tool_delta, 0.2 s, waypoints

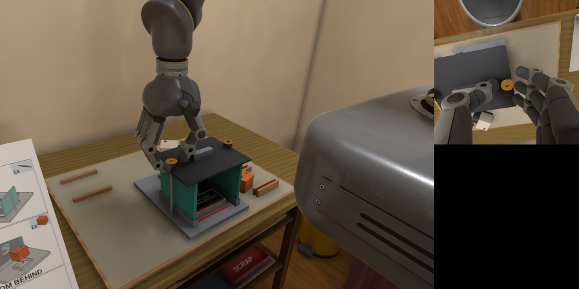R -74 322 567, 0 100 0, -89 0 -46, 29, tips 0 -27 176, 30 25 178, 0 25 178, -30 24 178. Base. Camera 504, 3 45 89, 100 -7 0

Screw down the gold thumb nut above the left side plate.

R499500500500500445501t500500500i500500500m500500500r500499500 B500500500
